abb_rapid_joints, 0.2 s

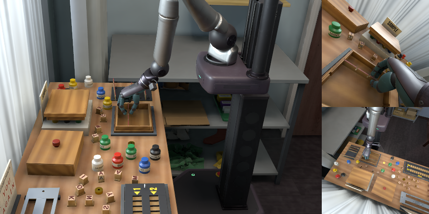R joints -28 49 -13 130 11 -36 13, 451 88 838, 6 -1 -100, 100 -2 6, 10, tips 15 34 124, 24 60 125, 6 59 125, -10 40 63, -22 40 57. Torso joints 736. Base. Camera 465 1538 1693, -9 -86 -50, -100 8 5
MoveAbsJ [-28.3,48.6,-12.7,130.0,10.5,-36.1,13.5], vmax, fine, tool0;
g_MoveTo 10.2;
Set_thumb [14.9,34.3,124.3];
Set_index [24.0,59.7,125.1];
Set_middle [6.1,59.4,124.9];
Set_ring [-9.7,40.3,63.0];
Set_little [-21.8,39.9,57.1];
Set_torso [736.0];
Set_base [0.0,0.0,0.0];

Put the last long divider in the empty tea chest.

MoveAbsJ [-20.1,42.7,-13.3,131.4,0.1,-33.2,13.5], vmax, fine, tool0;
g_MoveTo 10.4;
Set_thumb [14.9,34.1,124.3];
Set_index [24.0,59.8,125.1];
Set_middle [6.3,59.0,125.0];
Set_ring [-9.7,40.3,65.0];
Set_little [-21.8,39.9,59.1];
Set_base [-0.1,0.0,0.0];
